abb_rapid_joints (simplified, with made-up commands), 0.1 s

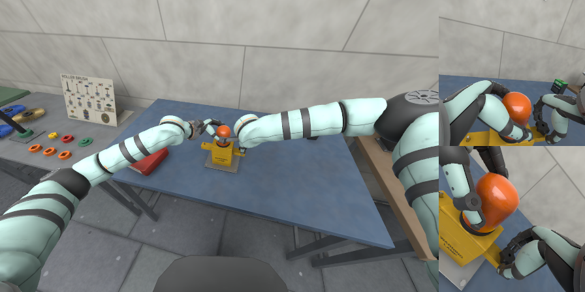R joints 98 43 -96 104 80 -86 130, 532 -78 952, 0 0 -100, 98 -21 0, 35, tips 13 15 105, 18 63 105, 4 63 105. L joints 56 43 -47 103 64 -46 95, 549 3 1011, -3 -82 -57, -100 4 0, 67, tips 13 1 105, 18 -79 105, 4 -79 105. Torso joints 264. Base. Camera 132 3 1391, 68 2 -73, 3 -100 0
T_ROB_R: MoveAbsJ [98.2,43.2,-96.5,103.7,80.0,-86.3,130.0], v10, fine, tool0;
T_ROB_R: g_MoveTo 35.3;
T_ROB_R: Set_thumb [12.7,15.4,104.6];
T_ROB_R: Set_index [17.7,63.3,105.4];
T_ROB_R: Set_middle [3.6,63.4,105.2];
T_ROB_L: MoveAbsJ [55.8,43.3,-47.2,102.6,63.8,-46.0,95.0], v10, fine, tool0;
T_ROB_L: g_MoveTo 67.3;
T_ROB_L: Set_thumb [12.8,0.8,104.8];
T_ROB_L: Set_index [17.7,-79.0,105.1];
T_ROB_L: Set_middle [3.5,-79.3,105.2];
Set_torso [264.2];
Set_base [0.0,0.0,0.0];

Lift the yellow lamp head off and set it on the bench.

T_ROB_R: g_MoveTo 25.2;
T_ROB_R: Set_thumb [12.7,20.3,104.6];
T_ROB_R: Set_index [17.7,58.5,105.4];
T_ROB_R: Set_middle [3.6,58.5,105.2];
T_ROB_L: g_MoveTo 57.8;
T_ROB_L: Set_thumb [12.7,-3.1,104.7];
T_ROB_L: Set_index [17.7,-73.2,105.1];
T_ROB_L: Set_middle [3.5,-74.4,105.2];
Set_base [0.0,-0.1,0.0];
